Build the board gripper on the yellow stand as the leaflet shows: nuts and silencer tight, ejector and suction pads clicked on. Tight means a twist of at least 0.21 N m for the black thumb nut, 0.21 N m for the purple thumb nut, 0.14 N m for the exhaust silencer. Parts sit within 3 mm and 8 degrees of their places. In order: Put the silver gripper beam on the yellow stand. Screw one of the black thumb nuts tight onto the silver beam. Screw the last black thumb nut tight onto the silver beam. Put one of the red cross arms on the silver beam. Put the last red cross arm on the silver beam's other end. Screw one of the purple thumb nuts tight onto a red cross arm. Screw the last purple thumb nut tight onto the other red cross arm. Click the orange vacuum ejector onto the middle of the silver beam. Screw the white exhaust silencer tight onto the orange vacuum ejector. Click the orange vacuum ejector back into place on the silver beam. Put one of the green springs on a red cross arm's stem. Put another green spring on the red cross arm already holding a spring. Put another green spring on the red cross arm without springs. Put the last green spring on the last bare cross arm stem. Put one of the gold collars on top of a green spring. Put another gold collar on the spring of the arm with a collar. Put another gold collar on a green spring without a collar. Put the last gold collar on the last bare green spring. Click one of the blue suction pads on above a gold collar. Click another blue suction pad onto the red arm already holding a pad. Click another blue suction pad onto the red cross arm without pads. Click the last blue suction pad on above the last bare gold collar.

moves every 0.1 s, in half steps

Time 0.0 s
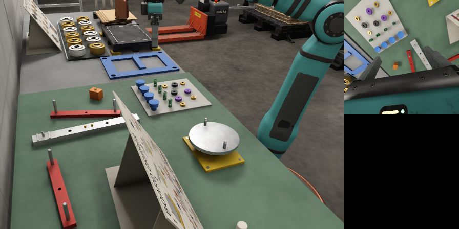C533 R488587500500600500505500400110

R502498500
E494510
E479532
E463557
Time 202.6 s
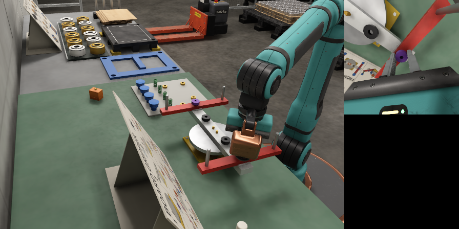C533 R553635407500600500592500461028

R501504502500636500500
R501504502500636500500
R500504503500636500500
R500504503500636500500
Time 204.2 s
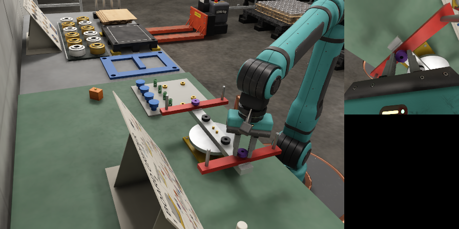C533 R553635408500600500403500525028

R500504502500554500500
hold
hold
hold
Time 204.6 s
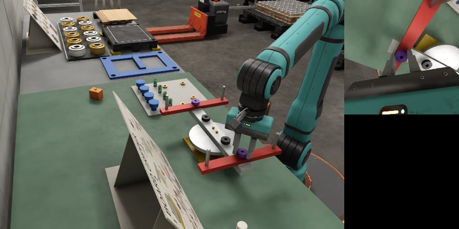C533 R553635408500600500411500546028

hold
R501504502500500500510
hold
hold
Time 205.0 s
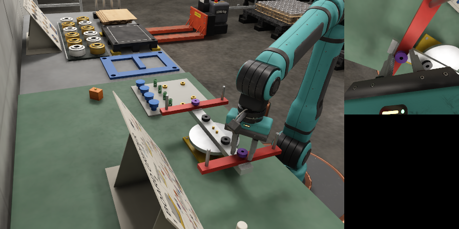C533 R553636408500600500411500546038

hold
R501496502500476500500
R501496502500432500500
R501496502500392500500
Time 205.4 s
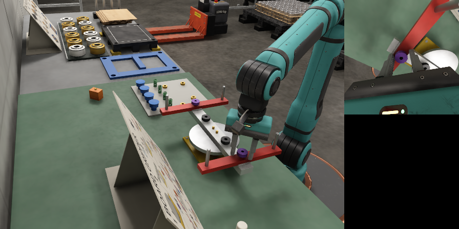C533 R553636408500600500404500528038

R501496502500366500500
R502496502500358500500
R502496500500354500500
R502496500500352500500
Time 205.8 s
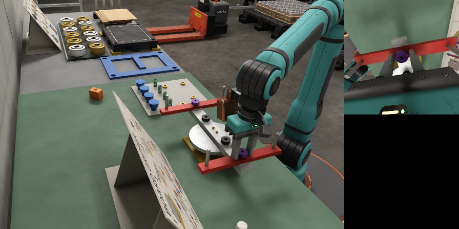C533 R553636407500600500412501452038

R502496501500352500500
R502496501499352502500
R501496501499352501500
R501496502498352501500
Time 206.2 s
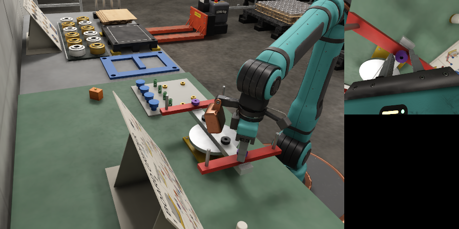C533 R553636407500600500476500403038

R501496502500352500500
R500496502500354500500
R502496502500354500500
R501498502500352500500
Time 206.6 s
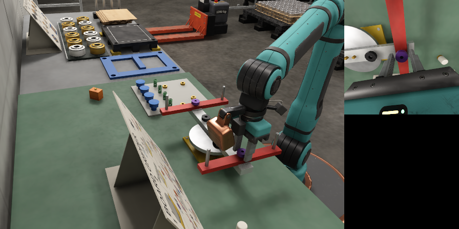C533 R553635407500600500555500416038

R501498503500352500500
R502498501500352500500
R501498502499352498500
R501498502499352498500
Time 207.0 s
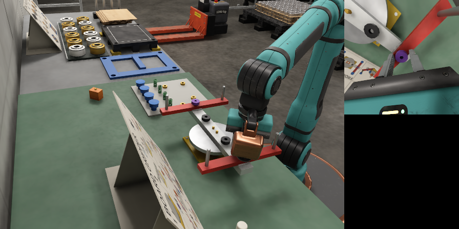C533 R553635407500600500599500483038

R501498502500354500500
R500498502500354500500
R502498500500352500500
R502498501500352500500
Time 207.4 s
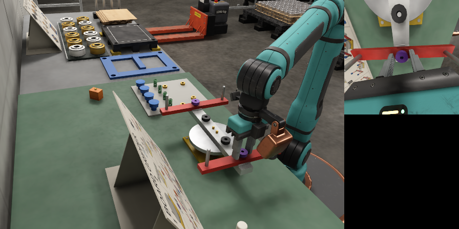C533 R553636407500600500579500561038

R502498501500352500500
R501496501500352500500
R501496502500352500500
R501498502500354500500
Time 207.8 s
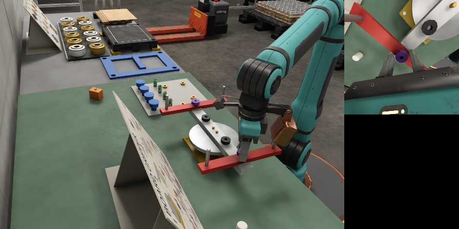C533 R553635407500600500519500598038

R500498502502354500500
R502498502502378500500
R502498500500420500500
R502498501
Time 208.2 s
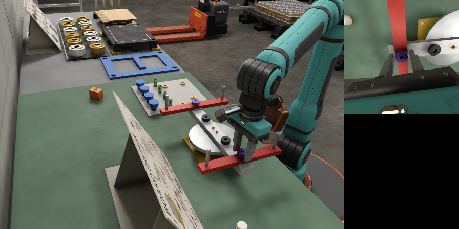C533 R553635407500600500449500586038

hold
R501498503500496500482
hold
hold
hold
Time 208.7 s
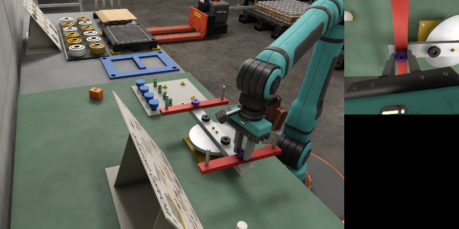C533 R553635407500600500446500584028

R501498503500526500500
R501498503500570500500
R501498503500610500500
R501498503500634500500
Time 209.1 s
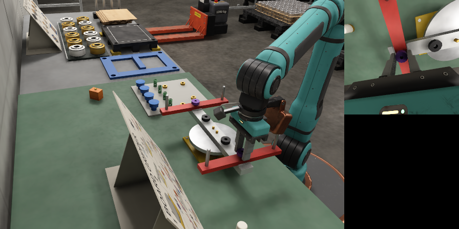C533 R553635407500600500472500596028

R501498502500644500500
R502498502500648500500
R500498502500648500500
R501498502500648500500
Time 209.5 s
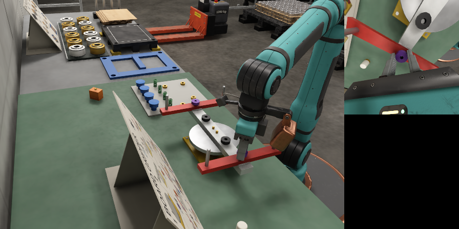C533 R553636407500600500541500591028

R501498502500648500500
R501498501500648500500
R502498501500648500500
R501498503500648500500
